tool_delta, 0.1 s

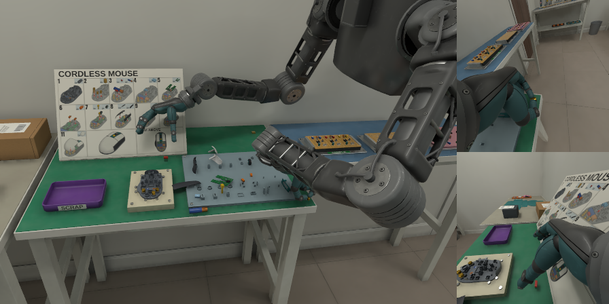R -207 489 940, -21 79 -57, -98 -14 16, 96, tips 15 -12 123, 21 106 124, 4 106 125, -13 107 122. L 257 584 752, 21 94 -28, -76 -2 -64, 0, tips 18 -35 106, 19 -55 108, 6 -44 67, -10 -41 60. Base. Camera 587, 2 50 87, 100 -5 0

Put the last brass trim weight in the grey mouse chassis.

R500500500t500500500i500500500r500500500 L484510467492475486500t500498499i500502499m500500500r500500500
